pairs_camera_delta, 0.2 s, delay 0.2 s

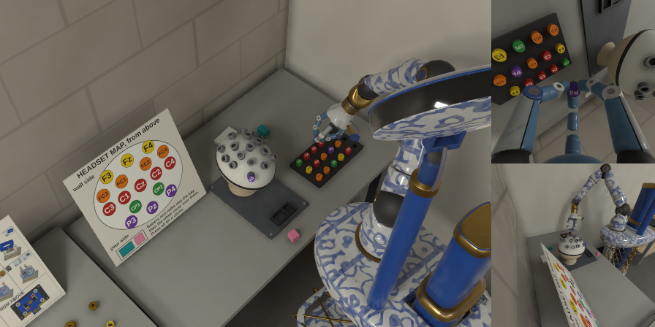R 243 -88 1881, -53 57 62, -85 -38 -37, 14, tips 0 -14 146, 14 8 146, -14 7 146. Base. Camera 2331, -1 -61 -79

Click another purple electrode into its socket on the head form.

position x=-61 y=+32 z=-60 rotation rx=-4.3 ry=-7.7 rz=+15.7 grip=-14 thumb thumb_x=+0 thumb_y=+18 thumb_z=-10 index index_x=-24 index_y=-14 index_z=-17 middle middle_x=+23 middle_y=-13 middle_z=-16 | base forward=+0 left=+0 turn_left=+0.0
